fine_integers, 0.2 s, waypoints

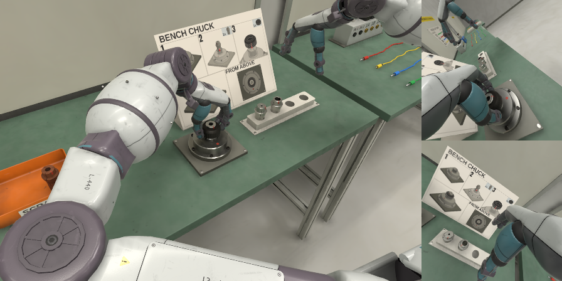R 776 -68 211, 0 -1 -100, 98 20 0, 119, tips 21 -13 152, 30 129 154, 6 130 155. L 712 255 84, 1 1 -100, -23 97 1, 51, tips 24 -21 153, 30 -94 154, 5 -91 155. Camera 111 528 669, 66 -30 -69, -39 -92 3
77648,-6824,21129,19830,24307,-61,11900,2102,-1339,15193,3025,12921,15375,573,13041,15467,71229,25545,8379,-3587,31085,148,5060,2386,-2126,15344,3025,-9365,15436,537,-9087,15498

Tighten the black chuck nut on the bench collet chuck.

77584,-6822,21154,19838,24305,-56,11900,2108,-1299,15215,3015,12890,15378,580,13065,15464,71322,25530,8586,-3981,31133,144,5159,2342,-2051,15345,2976,-9410,15430,590,-9100,15499
